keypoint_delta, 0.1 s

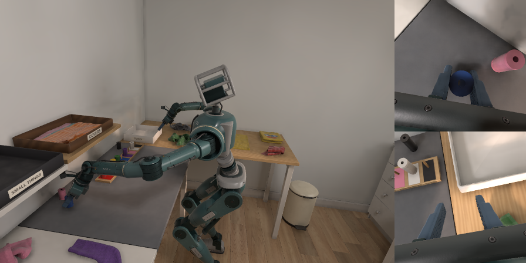R -245 589 1612, -58 81 7, 13 0 99, 52. L -556 698 841, -55 82 -13, -24 0 97, 29. Base. Camera 732, 2 35 94, 100 -6 0

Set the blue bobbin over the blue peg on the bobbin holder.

R500500500 L506484507502500498499500506 B500500500
